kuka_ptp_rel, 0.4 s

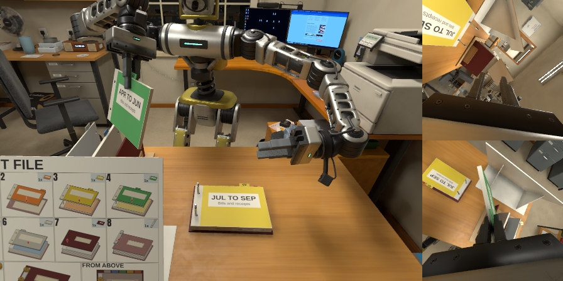R joints 103 16 -77 86 -104 90 8, 531 1 1132, 49 13 -86, 78 -50 37, 8. L joints 68 64 -82 56 -7 79 13, 525 342 1001, 30 -94 -14, 47 2 88, 34. Torso joints 403. Base. Camera 995 362 1327, -80 -26 -55, -31 95 1

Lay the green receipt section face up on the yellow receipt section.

R: PTP_REL {A1 3.32, A2 -14.00, A3 -3.09, A4 -5.85, A5 -3.01, A6 -1.35, A7 -8.46}
R: GRIP(0.0)
L: PTP_REL {A1 11.37, A2 -8.62, A3 -2.70, A4 -5.32, A5 -1.89, A6 9.96, A7 28.23}
